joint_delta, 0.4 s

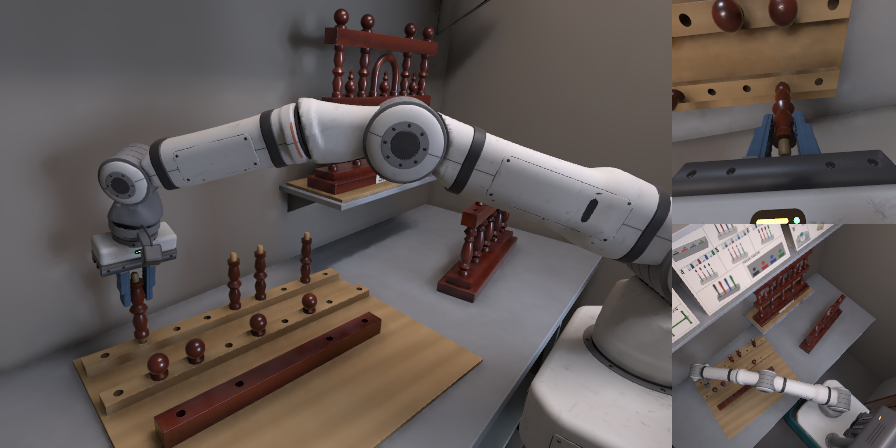R joints -35 67 41 -10 62 46, 727 422 118, 24 -2 -97, 13 99 1, 24. Torso joints 507. Base. Camera 94 684 494, 59 -72 -36, -76 -65 6

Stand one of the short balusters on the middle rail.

R500497496501506499476
